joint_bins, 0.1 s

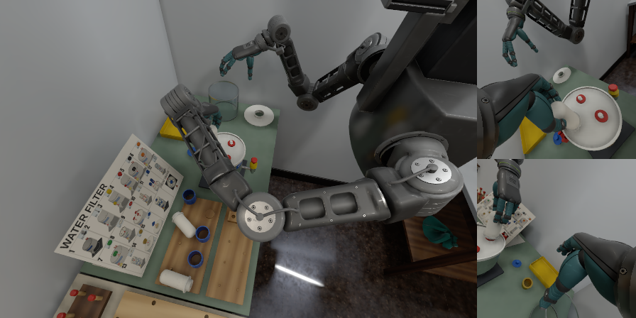R joints 20 17 5 131 33 -99 -3, 509 -244 1114, 24 9 -97, 91 33 25, 96, tips 15 -12 123, 21 106 124, 4 106 125, -13 107 122. L joints 72 22 -64 76 101 -84 -57, 549 18 1060, -1 1 -100, 29 96 0, 38, tips 16 -21 124, 24 -73 126, 6 -74 125, -10 -41 57. Torso joints 391. Base. Camera 374 519 1638, 8 -56 -82, -98 -19 3

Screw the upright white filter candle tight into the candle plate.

128 128 128 128 128 128 128 255 128 128 128 128 128 128 128 128 128 128 128 128 132 118 126 111 132 111 99 61 128 128 128 128 128 128 128 128 128 128 128 128 128 128 128 128
